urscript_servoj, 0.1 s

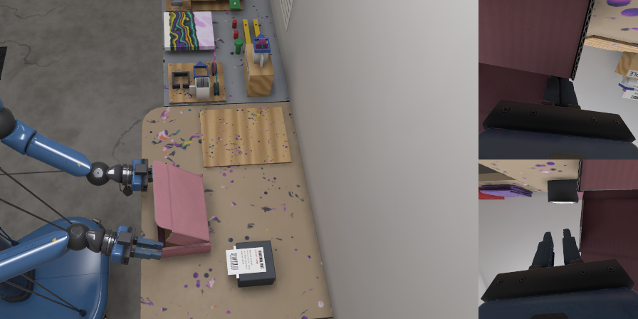R joints -24 -16 94 -88 -36 83, 514 -165 142, 96 -21 -18, 18 97 -19, 20. L joints -23 -7 77 -110 -23 116, 558 99 96, 98 -2 -18, 2 100 0, 6. Torso joints 797. Base. Camera 610 -593 1372, 12 50 -86, 99 -12 7
servoj([-0.4193, -0.2761, 1.6475, -1.5291, -0.6236, 1.4573]) # right
rq_move(200) # right
servoj([-0.4087, -0.1161, 1.3493, -1.9134, -0.4065, 2.0163]) # left
rq_move(238) # left
set_torso([0.797])
set_base([0.000, 0.000, 0.0000])

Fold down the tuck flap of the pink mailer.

servoj([-0.4331, -0.2535, 1.7993, -1.3135, -0.8404, 1.0238]) # right
rq_move(146) # right
servoj([-0.4029, -0.1150, 1.3457, -1.9165, -0.4017, 2.0187]) # left
rq_move(245) # left
set_base([0.000, 0.000, 0.0002])
